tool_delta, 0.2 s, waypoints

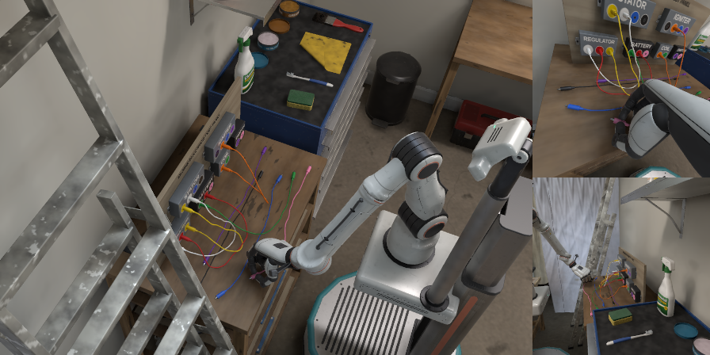R 59 1720 938, -29 94 -17, -48 1 88, 0, tips 25 52 154, 27 77 156, 9 62 91, -14 58 81, -31 58 74. Base. Camera 1737, 4 79 61, 100 -5 0

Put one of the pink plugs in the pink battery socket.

R491526463500501517501t501510496i501491495m500502498r499501499l500500499 B500500500
